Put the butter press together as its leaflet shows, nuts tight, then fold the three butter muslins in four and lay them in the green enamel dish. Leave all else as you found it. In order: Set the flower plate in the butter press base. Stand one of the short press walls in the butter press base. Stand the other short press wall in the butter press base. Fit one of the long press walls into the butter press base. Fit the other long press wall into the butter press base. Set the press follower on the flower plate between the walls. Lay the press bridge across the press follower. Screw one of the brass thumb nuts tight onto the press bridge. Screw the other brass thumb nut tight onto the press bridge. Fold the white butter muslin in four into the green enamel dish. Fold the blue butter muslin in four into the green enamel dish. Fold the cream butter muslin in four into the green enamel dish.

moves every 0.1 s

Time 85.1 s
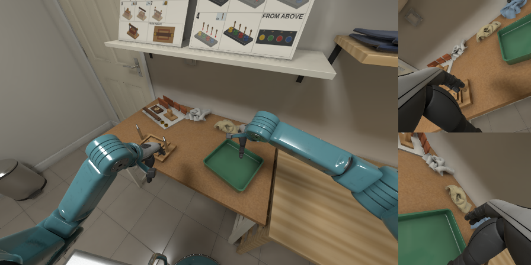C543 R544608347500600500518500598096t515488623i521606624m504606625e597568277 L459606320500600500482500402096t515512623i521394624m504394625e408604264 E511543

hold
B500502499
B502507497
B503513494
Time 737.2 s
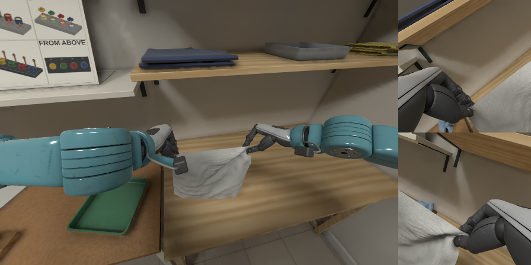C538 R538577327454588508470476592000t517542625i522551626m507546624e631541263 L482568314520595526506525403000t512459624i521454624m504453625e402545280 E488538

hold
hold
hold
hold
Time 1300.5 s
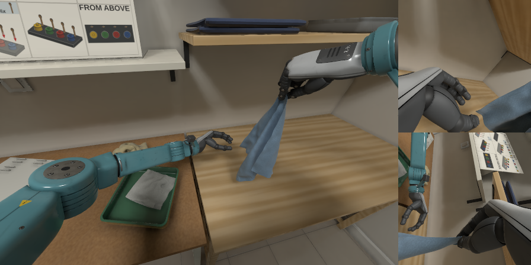C538 R552531327510582557415478547000t510545623i517552626m506545563e629524262 L531592351596518479479500402031t515476624i521430626m504430626e435562286 E488538

L521500506500501500500e528507499
L521501500e520507498
L520500496
L518500493
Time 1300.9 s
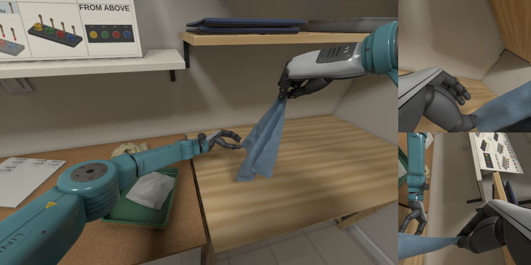C538 R552531327510582557415478547000t510545623i517552626m506545563e629524262 L540592352596518478478500403031t515476624i521430626m504430626e445564286 E488538

L514500492
L509500494
L505500497
hold
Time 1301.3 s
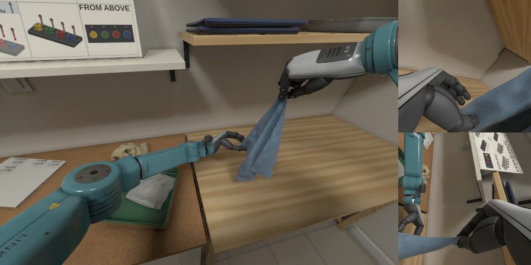C538 R552531327510582557415478547000t510545623i517552626m506545563e629524262 L544592349596518478478500402031t515476624i521430626m504430626e447565285 E488538

hold
hold
L501501500499500499500t501494500i500506500m500506500
L502501499
L502501499t500494500i500506500m500506500
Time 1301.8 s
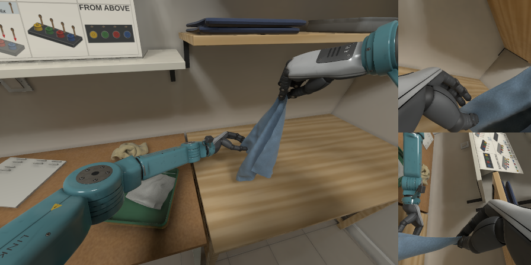C538 R552531327510582557415478547000t510545623i517552626m506545563e629524262 L545592349596517478478500402023t515472625i521434626m504434626e447565285 E488538

Lt500495500i500506500m500506500
Lt500496500i500506500m500506500
Lt500495500i500506500m500506500
Lt500495500i500507500m500506500
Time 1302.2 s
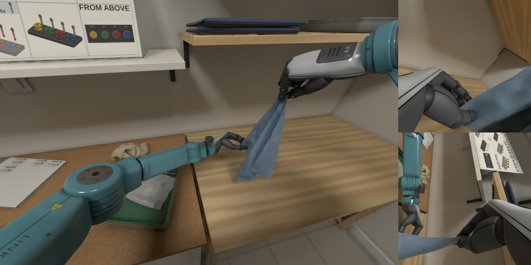C538 R552531327510582557415478547000t510545623i517552626m506545563e629524262 L545592349596517478478500402011t515467625i521441626m504441626e447565285 E488538

Lt500495500i500507500m500506500
Lt500495500i500507500m500506500
Lt500495500i500507499m500506500
Lt500495500i500506498m500506499
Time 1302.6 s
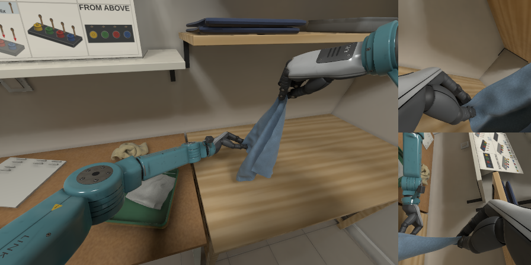C538 R552531327510582557415478547000t510545623i517552626m506545563e629524262 L545592349596517478478500402000t515462625i521448626m504448626e447565285 E488538

Lt500493499m500505499
Lt500493499
Lt501486495i499509497m500504498
Lt502475490i498517493m501508496
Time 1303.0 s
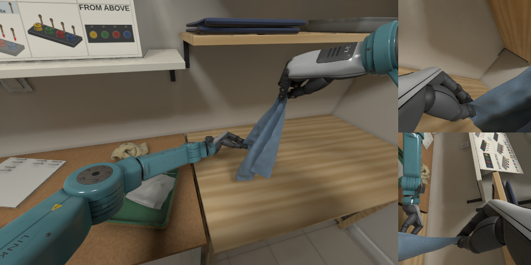C538 R552531327510582557415478547000t510545623i517552626m506545563e629524262 L545592349596517478478500402000t515461626i522448626m504451626e447565285 E488538

Lt504467484i497523489m501511494
hold
Lm500510494
hold
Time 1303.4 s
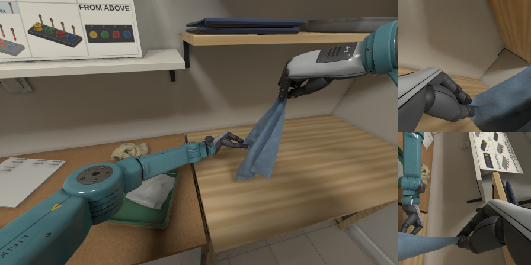C538 R552531327510582557415478547000t510545623i517552626m506545563e629524262 L545592349596517478478500402000t515460625i521449626m507452626e447565285 E488538

hold
hold
hold
hold
R501500501499499500500 L498499499500499501500
